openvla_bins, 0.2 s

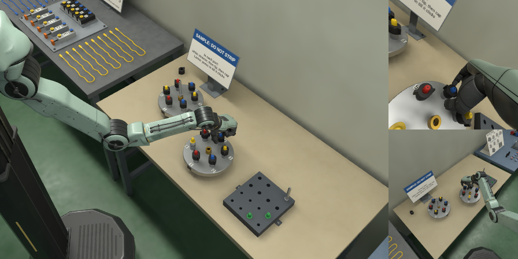R 119 31 1762, 0 65 76, 75 -50 43, 27, tips 19 24 149, 19 88 150, 8 52 84, -13 49 75. Base. Camera 2328, 0 -66 -75

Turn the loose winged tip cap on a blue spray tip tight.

128 131 126 128 128 128 61 128 128 128 128 129 128 128 128 129 128 128 129 128 128 128
